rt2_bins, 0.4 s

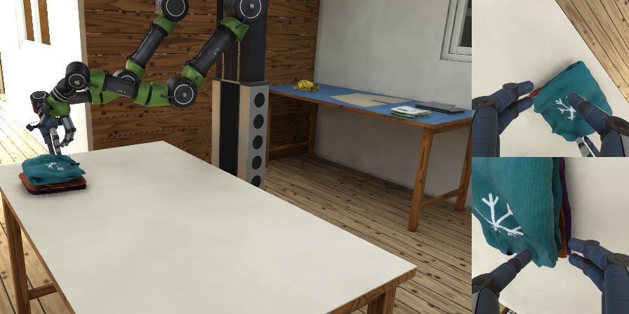R 610 -244 98, 1 47 -88, -18 -87 -46, 47, tips 0 -32 145, 12 31 146, -12 31 146. L 687 -35 202, 10 0 -99, 60 -80 6, 44, tips 0 31 145, 12 -30 147, -12 -30 146. Base. Camera 1214 1415 609, -65 -70 -30, -74 67 3

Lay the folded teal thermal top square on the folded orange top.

0 124 124 151 115 128 128 161 128 128 128 128 128 128 128 128 128 128 128 128 128 128 128 167 128 128 128 128 128 128 128 128 128 128 128 128
